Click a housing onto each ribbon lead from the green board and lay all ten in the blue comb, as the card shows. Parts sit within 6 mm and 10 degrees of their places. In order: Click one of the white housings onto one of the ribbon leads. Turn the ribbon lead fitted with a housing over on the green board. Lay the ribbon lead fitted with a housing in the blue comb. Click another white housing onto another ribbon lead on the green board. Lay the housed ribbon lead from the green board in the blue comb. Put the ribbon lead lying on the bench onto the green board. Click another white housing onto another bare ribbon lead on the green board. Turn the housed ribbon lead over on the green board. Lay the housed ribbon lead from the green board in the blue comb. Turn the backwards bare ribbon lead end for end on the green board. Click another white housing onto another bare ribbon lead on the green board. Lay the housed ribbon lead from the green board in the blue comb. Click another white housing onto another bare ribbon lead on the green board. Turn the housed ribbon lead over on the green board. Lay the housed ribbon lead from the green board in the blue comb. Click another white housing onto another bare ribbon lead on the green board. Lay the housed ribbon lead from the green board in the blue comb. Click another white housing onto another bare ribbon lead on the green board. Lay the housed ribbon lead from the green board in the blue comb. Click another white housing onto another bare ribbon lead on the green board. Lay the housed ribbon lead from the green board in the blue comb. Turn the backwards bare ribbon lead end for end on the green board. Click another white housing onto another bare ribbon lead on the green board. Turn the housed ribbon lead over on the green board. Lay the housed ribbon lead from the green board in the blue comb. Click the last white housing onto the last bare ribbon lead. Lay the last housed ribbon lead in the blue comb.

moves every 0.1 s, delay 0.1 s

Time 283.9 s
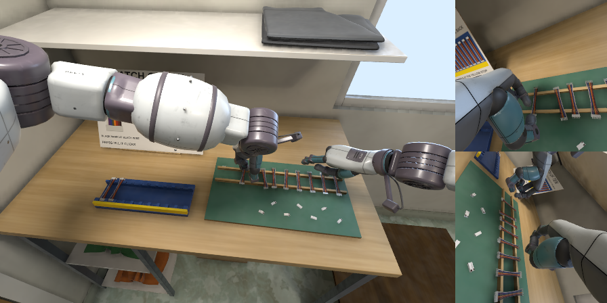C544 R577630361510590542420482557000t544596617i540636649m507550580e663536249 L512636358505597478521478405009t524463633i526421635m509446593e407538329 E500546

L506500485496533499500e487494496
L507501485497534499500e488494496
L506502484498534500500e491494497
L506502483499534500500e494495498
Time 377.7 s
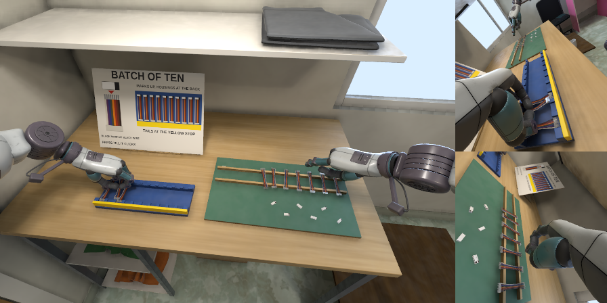C544 R580631360511590542420483557000t544596617i540636649m507550581e664538246 L405650356509600501402509484000t524453632i527431635m509446584e334550264 E500546

hold
L500498500
L500495500
L500494499500503500500
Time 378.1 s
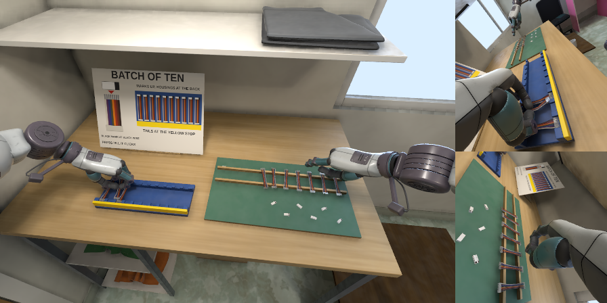C544 R580631360511590542420483557000t544596617i540636649m507550581e664538246 L405649356509600501402509484000t524453632i528431636m509445583e334550263 E500546

L500496498500507500500e502497505
L499499498500511500500e504498509
L499500499500512501500
L500502499500510501500t500498500i500504498m500500499
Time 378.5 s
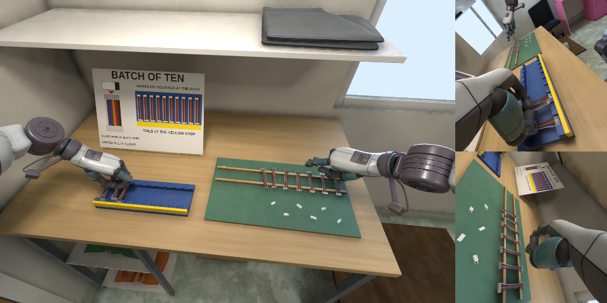C544 R580631360511590542420483557000t544596617i540636649m507550581e664538246 L405648355509600500400509497000t524453632i528432636m509445583e335550266 E500546

L500503499500506500500
L500504499
L500504500
hold
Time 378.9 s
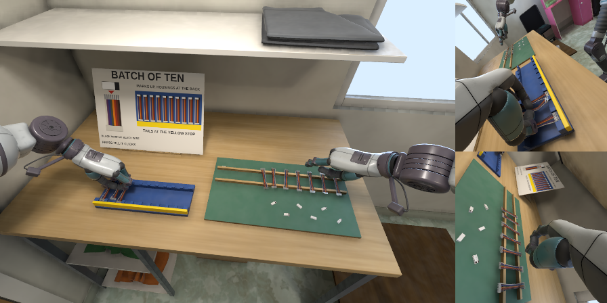C544 R580631360511590542420483557000t544596617i540636649m507550581e664538246 L405649355509600500400509502000t524453633i527432636m509445582e336551268 E500546

L500502500
hold
hold
hold
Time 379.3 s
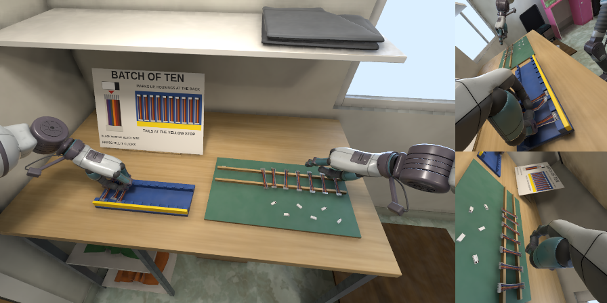C544 R580631360511590542420483557000t544596617i540636649m507550581e664538246 L405650355509600500400509502000t524453633i527432636m509445582e336551268 E500546

Lt501498500i501503498
Lt500499500i500501499
Lt500501500i500499500
hold
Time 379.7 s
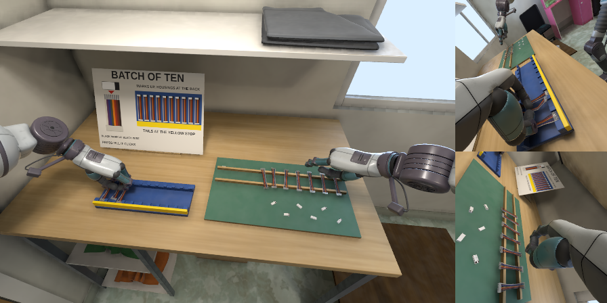C544 R580631360511590542420483557000t544596617i540636649m507550581e664538246 L405650355509600500400509502000t524453633i527431636m509445582e336551268 E500546

Lt500502500i500499500
Li500499500
Lt500503500i499497500
Lt500503500i499496500
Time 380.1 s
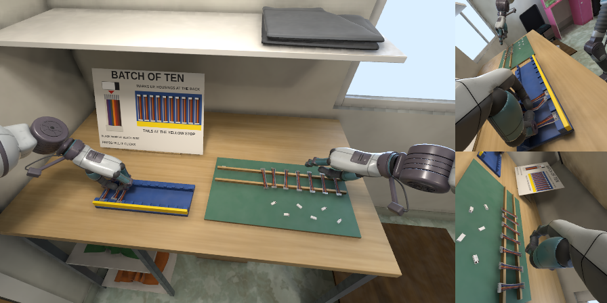C544 R580631360511590542420483557000t544596617i540636649m507550581e664538246 L405650355509600500400509502000t524455633i527430636m509445582e336551268 E500546

Li499496500
hold
Li500499500
hold
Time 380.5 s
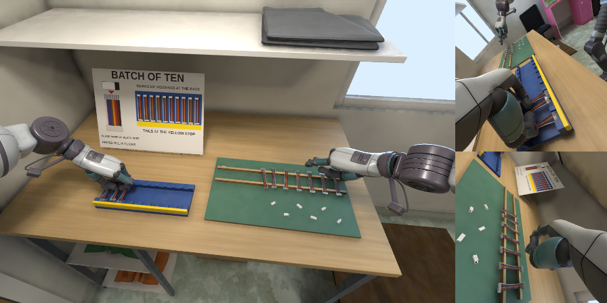C544 R580631360511590542420483557000t544596617i540636649m507550581e664538246 L405650355509600500400509502001t524457632i527427635m509445582e336551268 E500546

Lt500501500
L500498500
L500496500i500500501
L500493500
L500491500t500499500
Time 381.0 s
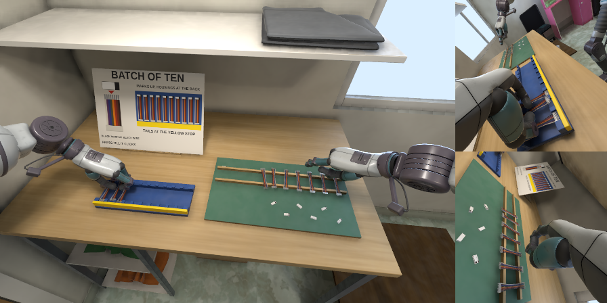C544 R580631360511590542420483557000t544596617i540636649m507550581e664538246 L405649355509600500400509502001t524458632i527427636m509445582e335550267 E500546

L500488500t500498500
L500486500t500499500i500499499m500500504
L500490500m500500507
Lt500501501m500500507
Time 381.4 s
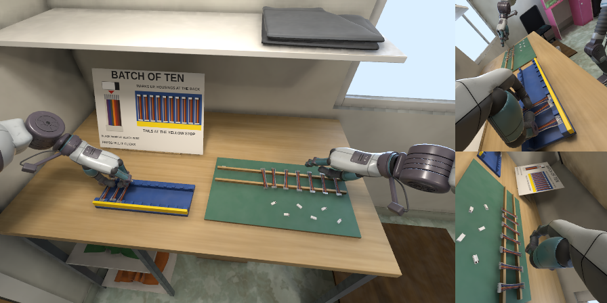C544 R580631360511590542420483557000t544596617i540636649m507550581e664538246 L405644355509600500400509502000t524456632i527426636m509445584e335549266 E500546

Lm500500506
Lm500500504
hold
L500501498
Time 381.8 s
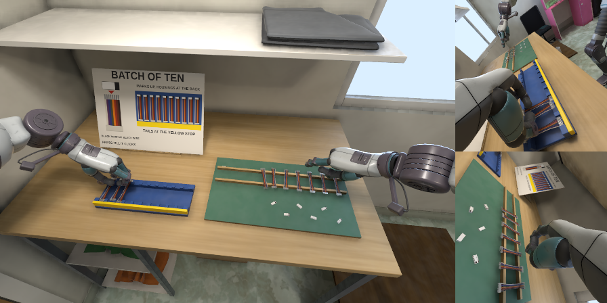C544 R580631360511590542420483557000t544596617i540636649m507550581e664538246 L405643355509600500400509502001t524457633i527426635m509446592e335549266 E500546

L499503495m500500501
L499507492
L499510490
L499510492
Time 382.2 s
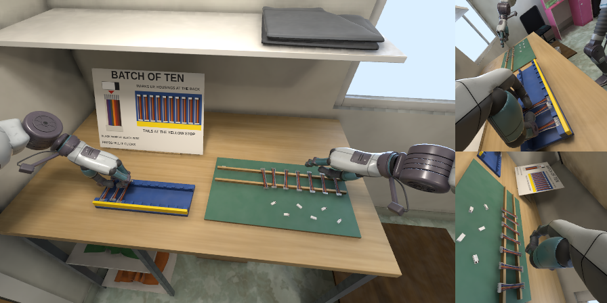C544 R580631360511590542420483557000t544596617i540636649m507550581e664538246 L405645353509600499400509502001t524457633i527426635m509446593e334550264 E500546

L499507494
L500506497
L500506499e500497501
L499505500e501499503
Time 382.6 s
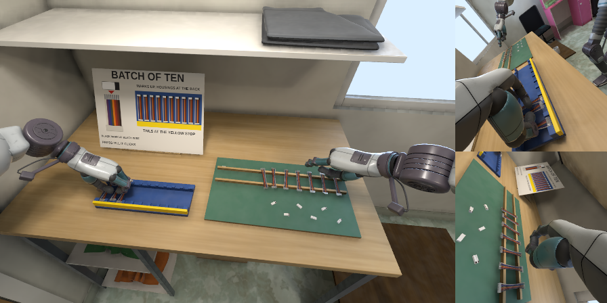C544 R580631360511590542420483557000t544596617i540636649m507550581e664538246 L405648351509600500400509502001t524457633i527426635m509446593e334550264 E500546

L497502501
L497500500
L496500500
L497500500
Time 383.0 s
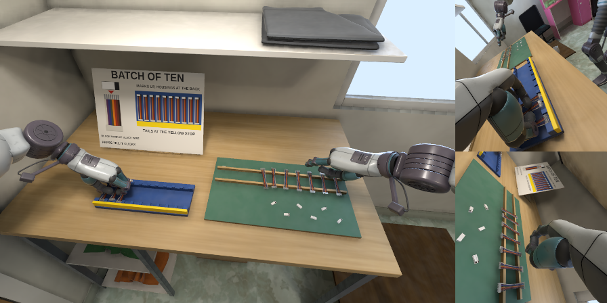C544 R580631360511590542420483557000t544596617i540636649m507550581e664538246 L404649351509600500400509502001t524457633i527426635m509446593e334550264 E500546

L497500501
L498500500
hold
L500498500
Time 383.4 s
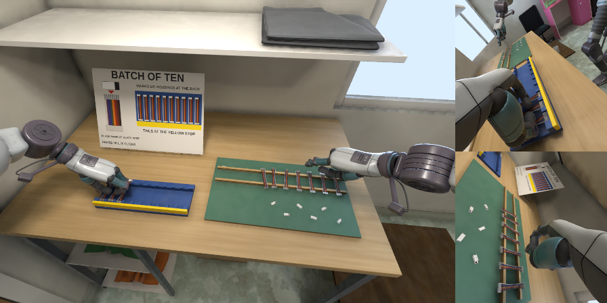C544 R580631360511590542420483557000t544596617i540636649m507550581e664538246 L402649351509600500400509502001t524457633i527426635m509446593e333550263 E500546

L501495500
L501490500
L501486500
L501484500
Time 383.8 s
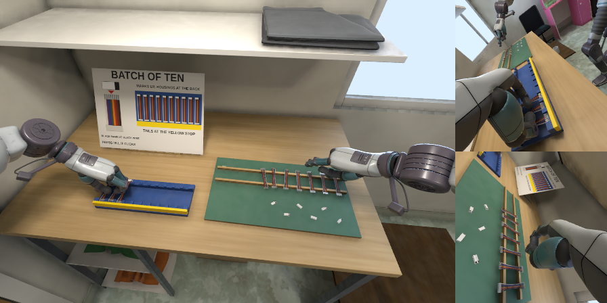C544 R580631360511590542420483557000t544596617i540636649m507550581e664538246 L403646351509600500400509502001t524457633i527426635m509446593e333549262 E500546

L501485500
L500490500
hold
hold
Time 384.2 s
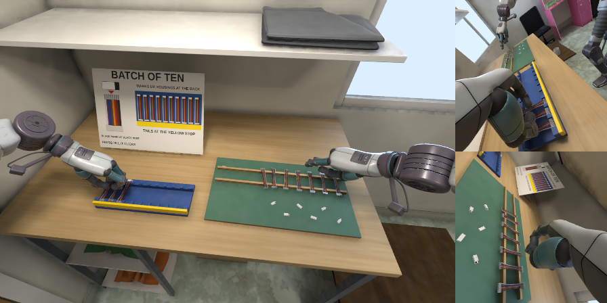C544 R580631360511590542420483557000t544596617i540636649m507550581e664538246 L403641351509600500400509502001t524457633i527426635m509446593e332548261 E500546

hold
R509500499 L507495501t500501500i500499500
R519500498 L516490502e502495506
R525500497 L534487504500499501500e505494513
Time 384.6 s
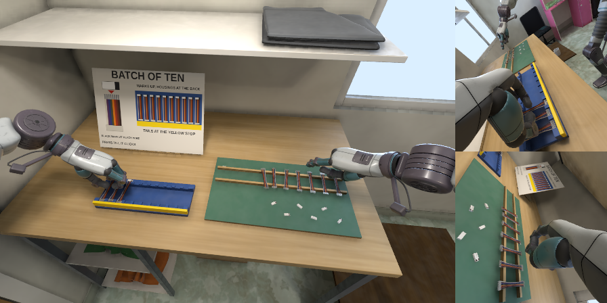C544 R584631359511590542419483557000t544596617i540636649m507550581e665537243 L406640351509600499400509502002t524458633i527425635m509446593e333547262 E500546

R524500497e504503482 L549488506e509497520
R515501498 L560491507500499500500e513500527
R506501500 L563494508500499500500e516500531
L564497508500499500500e519501534
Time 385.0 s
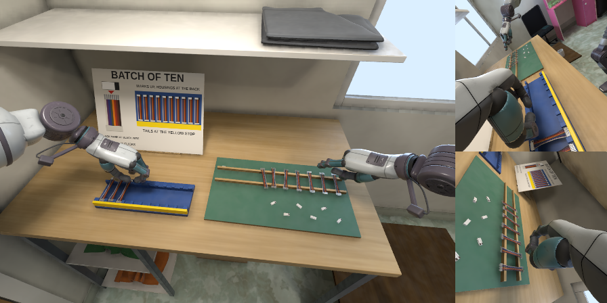C544 R590631358511590542419483557000t544596617i540636649m507550581e666538238 L428636354508600499400508501003t524458633i527425635m509446593e338546273 E500546

L564497508e522500536
L564499508501498500500e525501537
L565499507e527501537
L565500508e531500539
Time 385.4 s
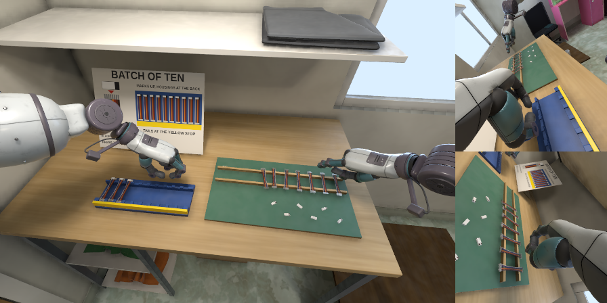C544 R590631358511590542419483557000t544596617i540636649m507550581e666538238 L455635357507600499400507499003t524458633i527425635m509446593e348546288 E500546

L564501508500499499500e534500539
L564503508500498499500e537500539
L564504508e540501538
L564505508501499500500e543501537
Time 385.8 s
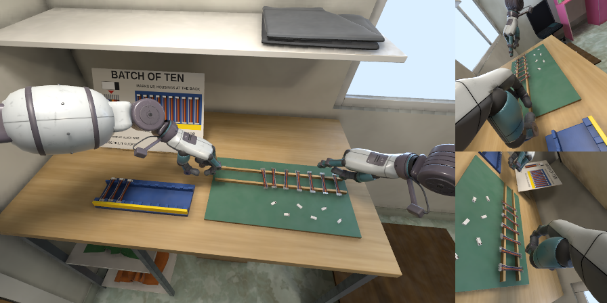C544 R590631358511590542420483557000t544596617i540636649m507550581e666538238 L481636360507600499400507497003t524458633i527425635m509446593e364546305 E500546

L564505508501499500500e546500535
L564509508501498500500e549501534
L564511508e550503531
L560515508e551507528
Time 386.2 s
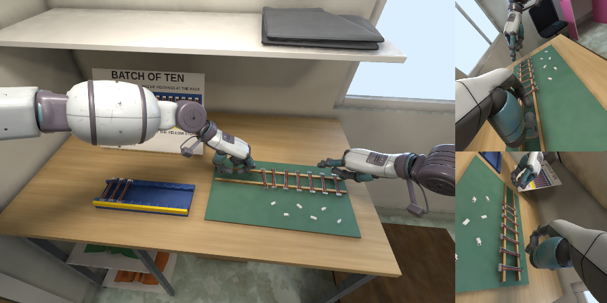C544 R590631358511590542420483557000t544596617i540636649m507550581e666538238 L507639364507600499400507496003t524458633i527425635m509446593e384547319 E500546

L554517508501499500500e548508523
L538519505e536510515
L521517503501499499500e520509507
L507510502501499499500e507506502
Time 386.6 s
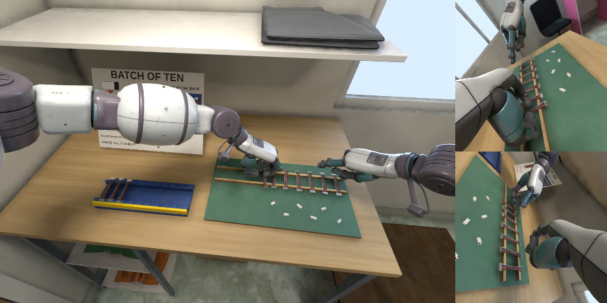C544 R590631358511590542420483557000t544596617i540636649m507550581e665538238 L524646366506600499400506495003t524458633i527425635m509446593e399550326 E500546

hold
hold
hold
hold
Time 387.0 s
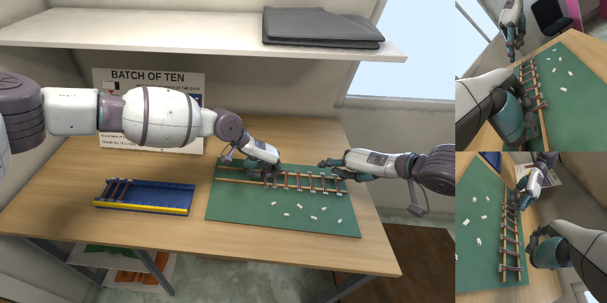C544 R590631358511590542420483557000t544596617i540636649m507550581e666538238 L525647366507600500400507494003t524458633i527425635m509446593e400551326 E500546

R500500500
hold
R500500499
R500500499
hold
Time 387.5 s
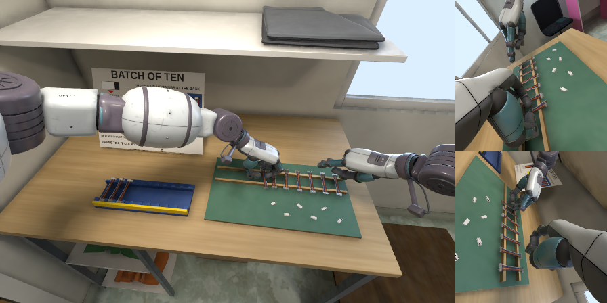C544 R590631358511590542420483557000t544596617i540636649m507550581e666538238 L525647366507600500400507494003t524458633i527425635m509446593e400551326 E500546

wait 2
L502502502500499499500
L505504503500498499500
L507505503500498499500
L507505503500498499500
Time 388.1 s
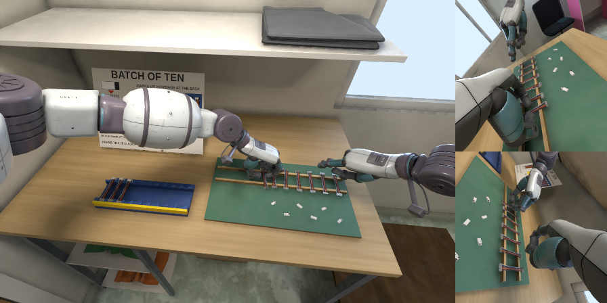C544 R590631358511590542419483557000t544596617i540636649m507550581e666538238 L526648367508600500401508493003t524458633i527425635m509446593e401552326 E500546

L504507502500498499500
L502508501
L501507501
L500505500
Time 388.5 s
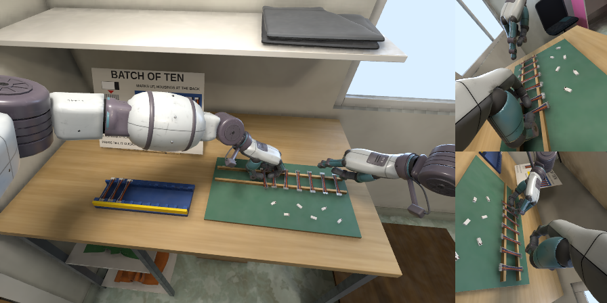C544 R590631358511590542420483557000t544596617i540636649m507550581e666538238 L528651367509600500401509491003t524458633i527425635m509446593e402554326 E500546

hold
hold
hold
L501501500t500496500i500503500
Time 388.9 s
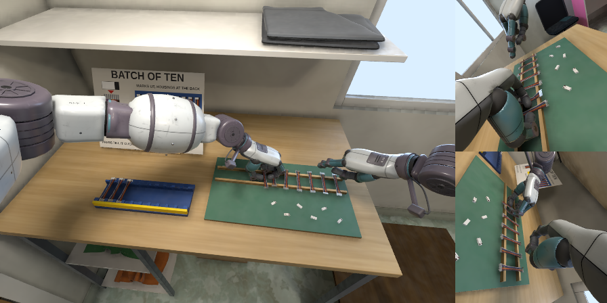C544 R590631358511590542420483557000t544596617i540636649m507550581e666538238 L527652367509600500401509491003t524458633i527425635m509446593e402554326 E500546

Lt500495500i500505500
Lt500495500
Lt500501500i500499500
L500500500t500499499i500501499m500500499
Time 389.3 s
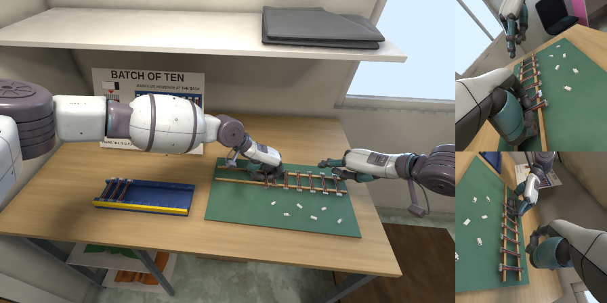C544 R590631358511590542420483557000t544596617i540636649m507550581e666538238 L528652367509600500401509491000t524455634i527428636m509446593e402555326 E500546

Lt501497498i501503498m500501496
hold
Li501503499m500500496
Lm500500496
